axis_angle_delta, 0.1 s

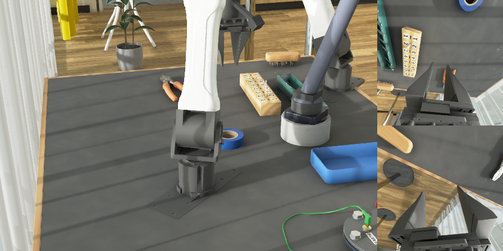R 399 -297 127, -2 0 -100, 6 100 0, 75. L 193 -6 129, 10 -2 -99, 61 79 4, 30. Camera -467 1007 525, 55 -72 -42, -80 -60 -2

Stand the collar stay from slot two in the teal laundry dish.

left position: -2.5 -3.9 -0.7; rotation: -0.04 -0.12 -0.99 4.6
